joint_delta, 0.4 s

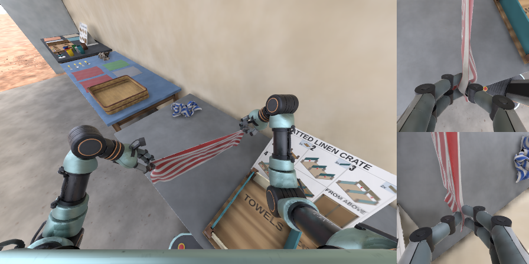R joints 29 8 108 21 -112 -15, 582 -230 218, 39 19 -90, 82 38 44, 0, tips 0 -9 146, 12 6 147, -12 8 149. L joints 7 28 139 60 -112 66, 389 188 217, 20 -42 -88, -91 -42 -1, 0, tips 0 5 145, 12 -4 146, -12 -4 146. Torso joints 715. Base. Head 0 48. Camera 130 0 695, 67 0 -74, 0 -100 0

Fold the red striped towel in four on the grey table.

R535460425431483463500t500533479i500476486m500470483 L500480467467493461500t500471481i500523487m500524487
